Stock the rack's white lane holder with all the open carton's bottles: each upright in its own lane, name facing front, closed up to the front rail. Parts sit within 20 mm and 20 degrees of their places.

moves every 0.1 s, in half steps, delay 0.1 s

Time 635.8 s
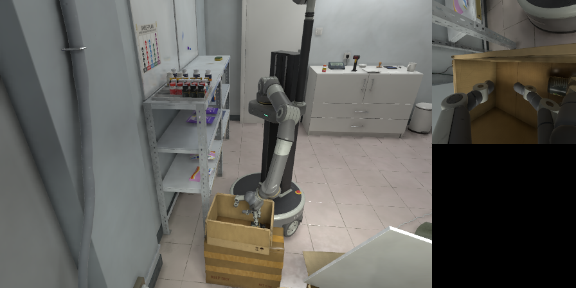C527 R530764553447577535576562480040t500468676i530625657m500531678r470624657e590624570

R500544500
R498538498500498500500
R500530498
R500522500
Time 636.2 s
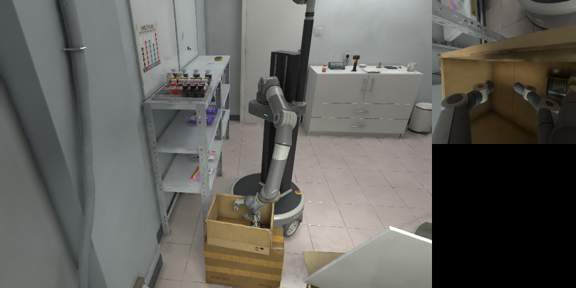C527 R530772552447577536576562480040t500468676i530625657m500531678r470624657e587633572

R500514500r500502498
hold
R484504501
R462502501r500501499
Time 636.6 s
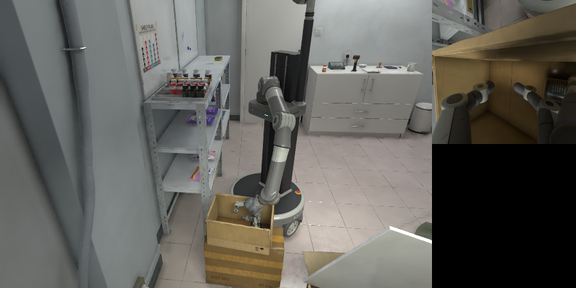C527 R530775552447577535577561481040t500468676i530625657m500531678r470624657e586636572

R446502502r500501499
R442502501
R442500501i500498502
R442500501i500497502
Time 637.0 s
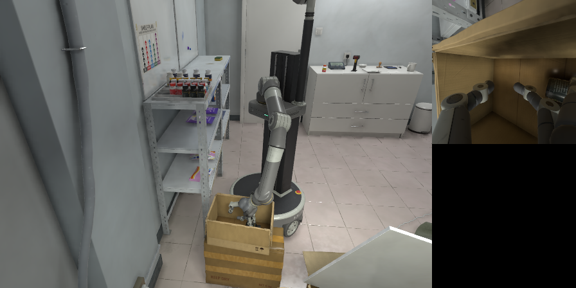C527 R520775552448578535577561480040t500468676i530626655m500531678r470625657e580637572

R444502502
R448502502i500497502r500501499
R464502503i500497503
R484500501i500499501r500500499
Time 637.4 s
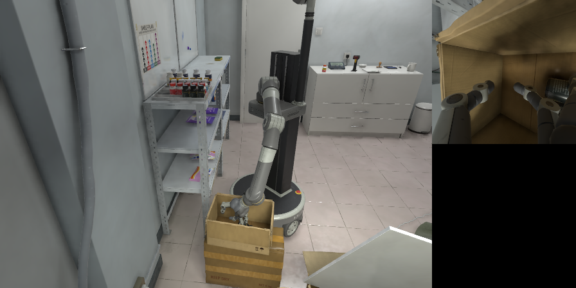C527 R509775552448578535577561480040t500468676i530625656m500531678r470624657e572638573

R496488500i500498502
R498470500i500498502r500501498
R500460500i500497503
R500460502i500501500r500503497
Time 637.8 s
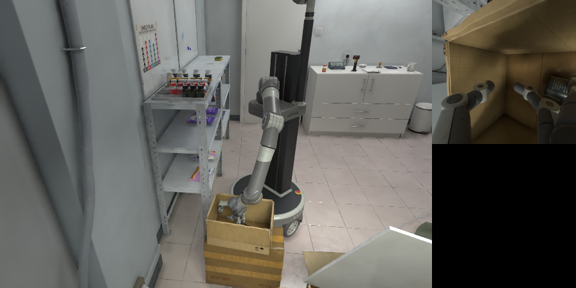C527 R507772552447577535576561480040t500468676i530624658m500531678r470620661e572636572

R500474500r500503497
Rr500503497
R500498500i500501499r500506495
hold
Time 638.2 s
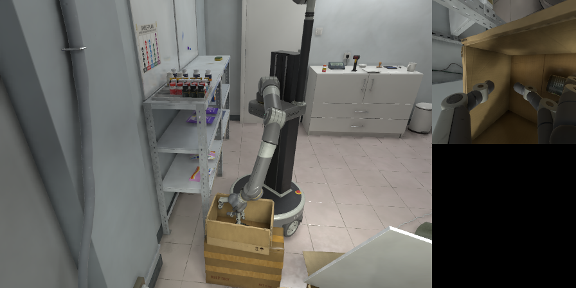C527 R506767552447577535576562480040t500468676i530623659m500531678r470618663e573630571

R500498500r500504497
R500480500r500503497
R500454500
R500428500
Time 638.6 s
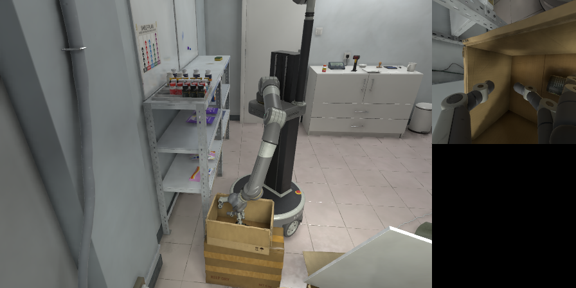C527 R506765552447577535576562480040t500468676i530623659m500531678r470623659e574628571

R500410502
R500398500
R500394500
R504406498496508500500
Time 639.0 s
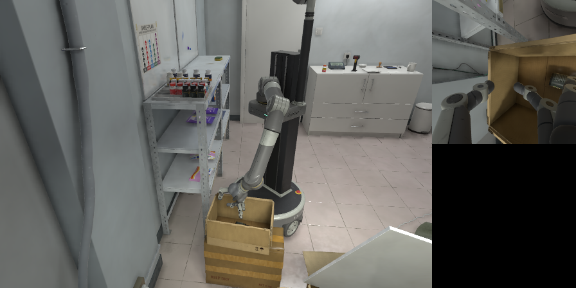C527 R507746552446577534576562480040t500468676i530623659m500531678r470625657e576609569

R512424497488516499500
R521456494478524498500
R529488492470532498500
R533508493468538497500
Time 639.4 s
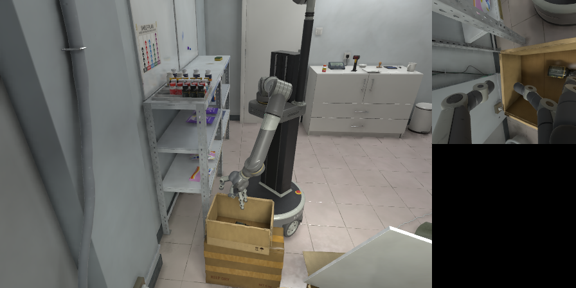C527 R510730551451581532574558467040t500468676i530623659m500531678r470625657e577591571

R533512491468540495500
R535512491468540493500
R535512489468540493500
R535510491471540492500
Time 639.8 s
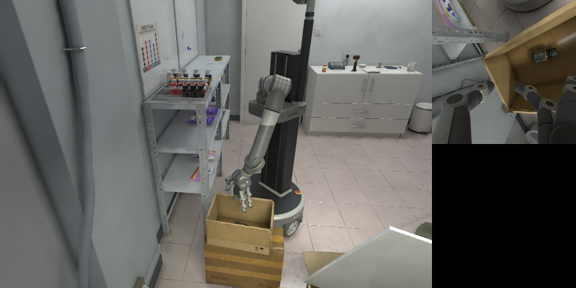C527 R516732549460588525563546437040t500468676i530623659m500531678r470625657e576586572

R533510493473540490500
R533512491473542488500
R533512491475542488500
R533512491475542488500
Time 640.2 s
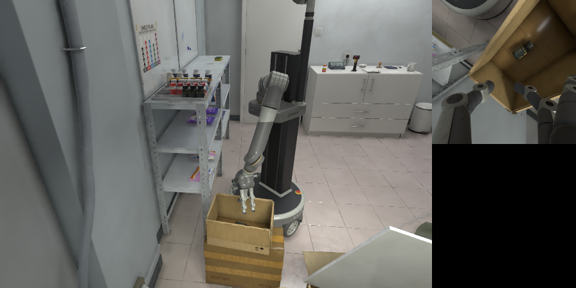C527 R525735547474595514537523410040t500468676i530623659m500531678r470625657e572582574

R533510493477544486500
R535512493479544484500
R533512491479542482500
R533520491481542482500
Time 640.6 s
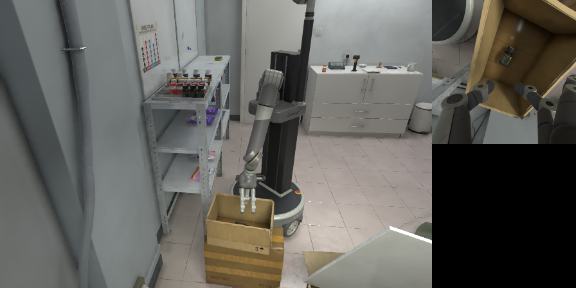C527 R533738544486599504506505400040t500468676i530623659m500531678r470625657e566580576

R531528492483542481500
R522550496487530485500
R508572499
R504586500498502498500
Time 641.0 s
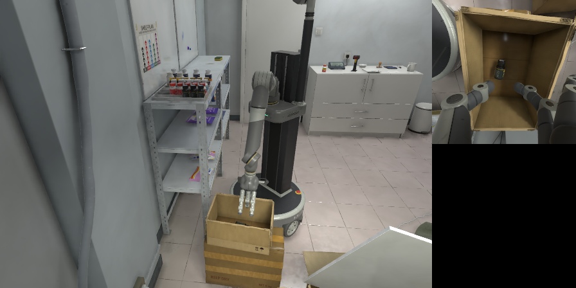C527 R539745542497600494477494403040t500468676i530623659m500531678r470625657e555583577

R502586500
R500584500
R498584500498500500500
R500576502
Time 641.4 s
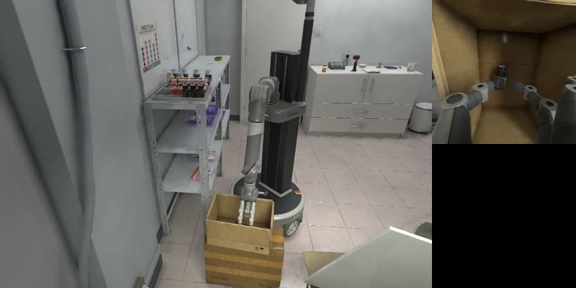C527 R540764542498600494476494403040t500468676i530623659m500531678r470625657e553601574

R500562502
R500538500
hold
hold
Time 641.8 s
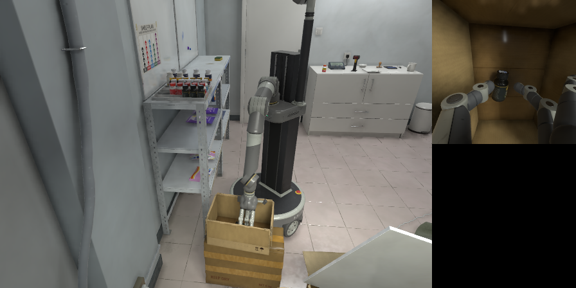C527 R540777542498600494476494403040t500468676i530623659m500531678r470625657e552614574

hold
hold
R500522500
R500542500
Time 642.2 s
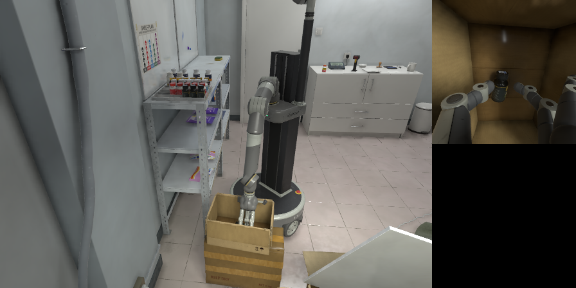C527 R540777542498600493476493403040t500468676i530623659m500531678r470625657e551614574

R500548502
R500542500
R500534502
R500524500
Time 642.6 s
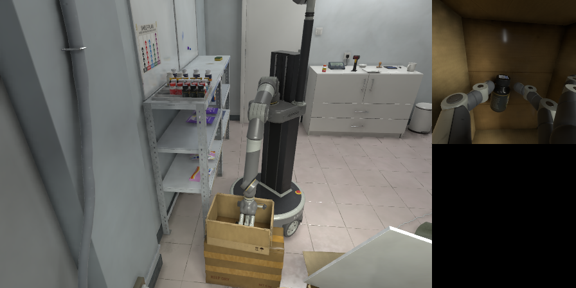C527 R540787542498600494476494403040t500468676i530623659m500531678r470625657e552624574

R500518500
R500518500
hold
hold
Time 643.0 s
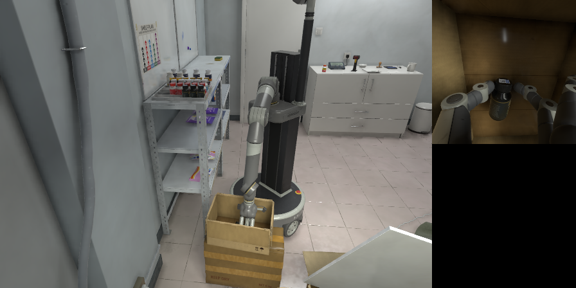C527 R540792542498600494476493403040t500468676i530623659m500531678r470625657e552629575

R500500500
hold
Rt500504500m500495500
Rt500505500
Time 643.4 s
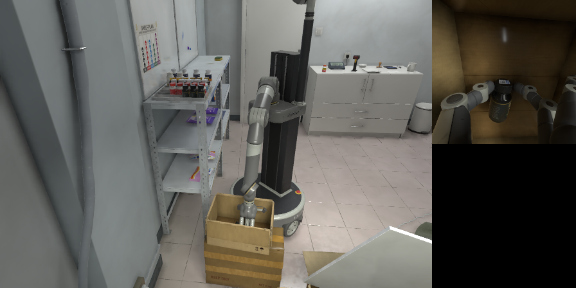C527 R540792542498600493476493403040t500468676i530623659m500531678r470625657e552629575

Rt500505500m500495500
Rt500505500m500495500
Rt500502500i500501499m500496499r500499501
Rt500502499i500498501m500494498r500494505
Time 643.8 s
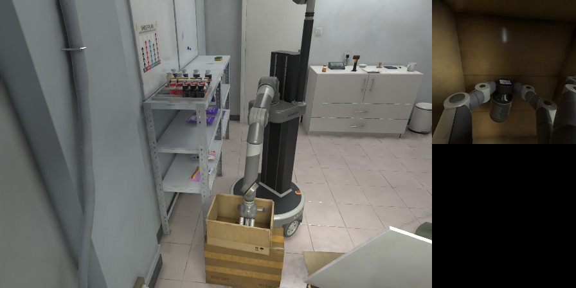C527 R540792542498600493476493403032t500472676i530623659m500527679r470625657e552629575

R500496500i500497503r500493506
R498476500500500496500i500497503m500495498r500492506
R496452502499500492500i500499501m500496499r500492506
R488434505497498482500
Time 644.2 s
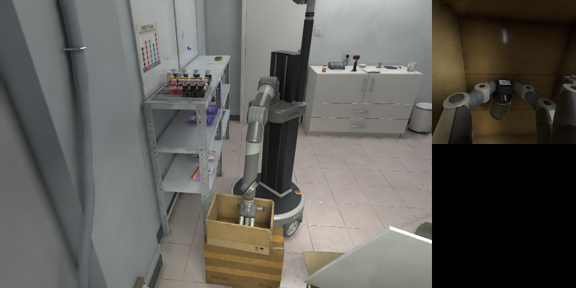C527 R540789542500600493476494403031t500471676i530619662m500526678r470617663e551627575

R481426509498498472500i500499501r500495504
R477416506498500472500
R479410506500500480500
R488404505
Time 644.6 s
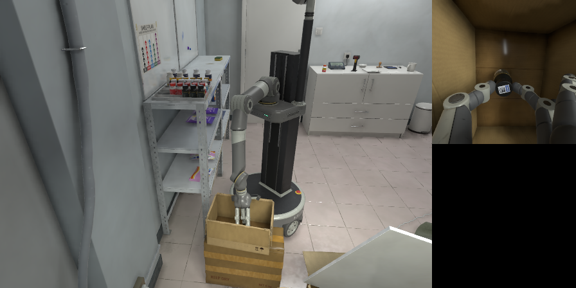C527 R536772544517598491475496403031t500471676i530617663m500526678r470611667e531613583

R494400504504500498500e512408501
R498396500507500509500e553396484
R502394498509500515500
R504396498511500519500
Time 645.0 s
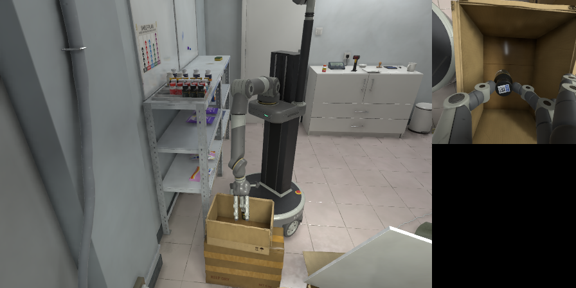C527 R535750544514599494476497403031t500471676i530617664m500526678r470611668e531593585

R502400500511500519500
R504418498509500515500
R500440498507500511500
R500468500504500506500
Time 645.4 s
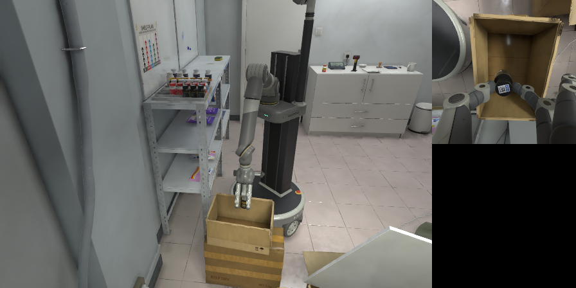C527 R535731544502600499476500403031t500471676i530617664m500526678r470611668e549573583

hold
hold
R498500500502500500500
hold
